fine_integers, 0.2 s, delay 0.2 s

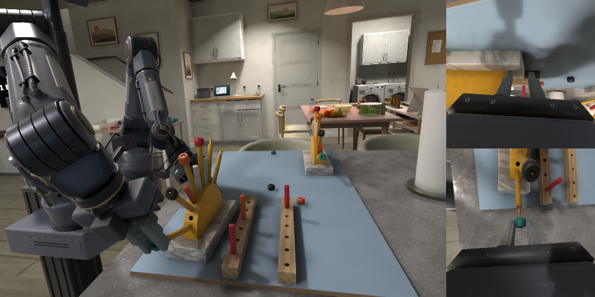R 437 -410 112, 22 43 -88, 97 0 25, 20. L 448 -85 56, 68 -18 -71, 26 97 0, 30. Base. Camera 648 -762 361, -23 94 -25, 97 22 -7
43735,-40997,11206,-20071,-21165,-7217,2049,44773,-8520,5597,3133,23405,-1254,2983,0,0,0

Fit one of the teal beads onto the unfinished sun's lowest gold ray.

43755,-40759,11182,-20063,-21164,-7212,0,44741,-8374,5614,3136,23410,-1253,2983,3,4,2
